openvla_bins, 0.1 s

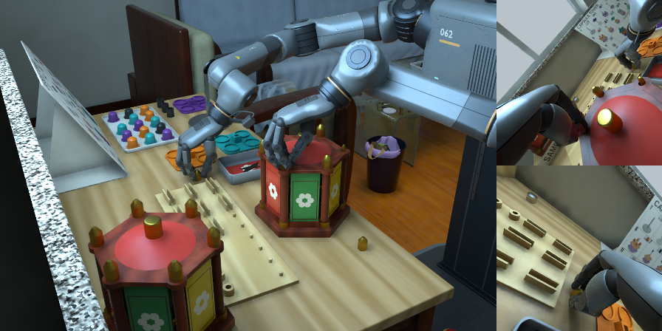R -123 17 1241, -5 89 46, -95 10 -30, 11, tips 17 29 124, 24 56 125, 6 58 125, -13 53 121. L 75 -14 984, -12 93 36, 99 9 10, 0, tips 15 -42 122, 23 -45 122, 6 -66 126, -13 -51 121. Base. Camera 627, -3 -88 -48

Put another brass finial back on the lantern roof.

128 128 128 128 128 128 0 129 139 124 128 122 125 128 126 127 128 128 128 128 125 127 128 128 128 0 128 128 128 128 128 128 128 128 128 128 128 128 128 128 128
